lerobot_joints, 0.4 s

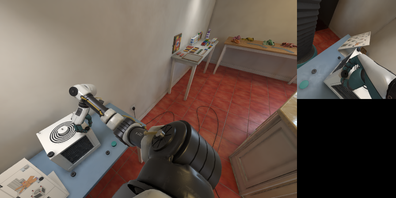R joints 39 18 76 56 -112 -77, 517 -263 224, 0 0 -100, 2 100 0, 23, tips 15 27 124, 24 65 126, 7 65 126, -10 40 66, -22 39 59. Torso joints 446. Base. Head -64 42. Camera 30 -79 795, 32 -67 -67, -90 -44 0
{"j1.pos": 38.8, "j2.pos": 18.2, "j3.pos": 76.4, "j4.pos": 56.0, "j5.pos": -112.2, "j6.pos": -76.6, "grip.pos": 24, "thumb_x.pos": 15.3, "thumb_y.pos": 27.0, "thumb_z.pos": 124.1, "index_x.pos": 23.5, "index_y.pos": 64.9, "index_z.pos": 125.9, "middle_x.pos": 6.6, "middle_y.pos": 64.7, "middle_z.pos": 125.6, "ring_x.pos": -9.8, "ring_y.pos": 40.2, "ring_z.pos": 66.0, "little_x.pos": -21.7, "little_y.pos": 39.3, "little_z.pos": 59.1, "t1.pos": 445.7, "forward.pos": 0.0, "left.pos": 0.0, "turn_left.pos": 0.0, "pan.pos": -63.9, "tilt.pos": 42.0}

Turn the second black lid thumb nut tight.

{"j1.pos": 38.8, "j2.pos": 18.3, "j3.pos": 76.4, "j4.pos": 56.1, "j5.pos": -112.2, "j6.pos": -76.6, "grip.pos": 4, "thumb_x.pos": 15.3, "thumb_y.pos": 37.0, "thumb_z.pos": 121.8, "index_x.pos": 22.7, "index_y.pos": 56.8, "index_z.pos": 124.0, "middle_x.pos": 5.7, "middle_y.pos": 57.6, "middle_z.pos": 123.9, "ring_x.pos": -9.9, "ring_y.pos": 40.1, "ring_z.pos": 65.3, "little_x.pos": -21.5, "little_y.pos": 39.3, "little_z.pos": 59.2, "t1.pos": 445.7, "forward.pos": 0.2, "left.pos": 0.1, "turn_left.pos": 0.0, "pan.pos": -63.8, "tilt.pos": 42.0}
